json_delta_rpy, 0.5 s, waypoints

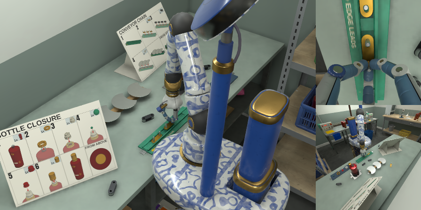R 315 -183 48, -1 0 -100, 83 -56 -1, 3, tips 0 -9 146, 10 5 146, -8 5 147. Base. Camera -427 945 1253, 45 -62 -64, -81 -59 0

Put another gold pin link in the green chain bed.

{"arm": {"position": {"x": 0.6, "y": 1.4, "z": -12.2}, "rotation": {"roll": 0.0, "pitch": -0.1, "yaw": 0.0}, "grip": 0.00, "thumb": {"thumb_x": 1.0, "thumb_y": 6.1, "thumb_z": -3.0}, "index": {"index_x": -8.1, "index_y": -4.2, "index_z": -4.2}, "middle": {"middle_x": 7.2, "middle_y": -4.2, "middle_z": -4.1}}, "base": {"forward": 0.0, "left": 0.1, "turn_left": 0.0}}
